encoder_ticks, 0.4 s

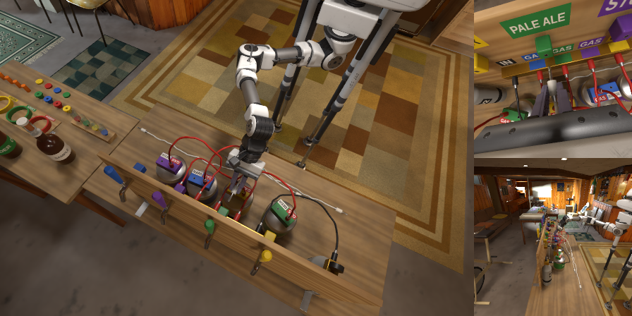R joints 52 95 -81 87 -106 71 37, 925 -90 358, 57 -1 -82, 0 -100 1, 16. Torso joints 665. Base. Camera 1186 5 1085, -44 -17 -88, -45 89 5
2643,3127,1125,3034,837,2857,2464,16,665,0,0,2048

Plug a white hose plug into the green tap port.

2608,3123,1123,2969,839,2840,2431,0,665,0,0,2048
